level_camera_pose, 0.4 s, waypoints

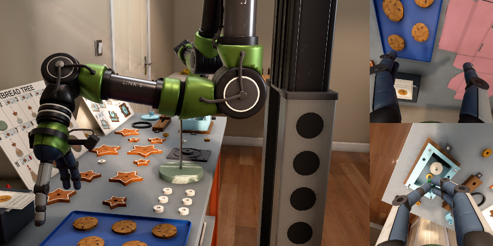R 61 315 1658, 1 100 -1, -86 0 -51, 0, tips 0 -8 145, 12 8 147, -12 8 147. L -242 319 656, 0 100 0, -8 0 -100, 126, tips 0 75 145, 12 -74 147, -12 -74 147. Base. Camera 1302, 0 25 97, 100 -1 0
R515579664501600499414500449000t500500500i500500500m500500500 L439580414500600500492500400126t500500500i500500500m500500500 B500500500

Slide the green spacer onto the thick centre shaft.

R515582669501600500414500449000t500505498i500496498m500496498
